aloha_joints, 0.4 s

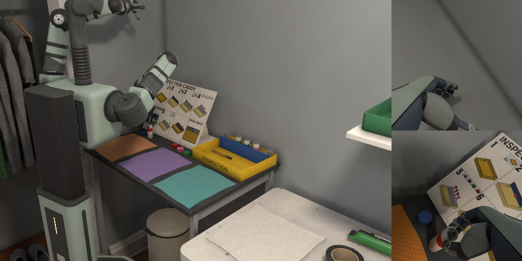R joints 119 0 53 107 46 20 13, 486 42 75, -1 16 -99, 100 8 0, 18, tips 13 23 104, 20 54 105, 6 53 105, -8 35 48. L joints 169 2 51 77 76 8 9, 546 139 630, 79 18 -58, -44 -49 -75, 80, tips 12 7 104, 18 -85 106, 3 -86 105, -11 -86 102. Torso joints 732. Base. Camera -872 -1075 757, 79 49 -38, 53 -85 0
[2.945, 0.034, 0.899, 1.348, 1.326, 0.132, 0.155, 0.99, 0.012, 0.007, 0.104, 0.018, -0.085, 0.106, 0.003, -0.086, 0.105, -0.011, -0.086, 0.102, 2.075, -0.006, 0.921, 1.866, 0.799, 0.353, 0.227, 0.22, 0.013, 0.023, 0.104, 0.020, 0.054, 0.105, 0.006, 0.053, 0.105, -0.008, 0.035, 0.048, 0.732, 0.000, 0.000, 0.000]

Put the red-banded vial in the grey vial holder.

[2.945, 0.032, 0.899, 1.346, 1.327, 0.132, 0.155, 0.99, 0.012, 0.007, 0.104, 0.018, -0.085, 0.105, 0.003, -0.086, 0.105, -0.011, -0.087, 0.102, 2.172, 0.068, 0.951, 1.951, 0.821, 0.299, 0.234, 0.04, 0.014, 0.031, 0.102, 0.019, 0.050, 0.104, 0.005, 0.052, 0.104, -0.008, 0.036, 0.047, 0.732, 0.000, 0.000, 0.000]
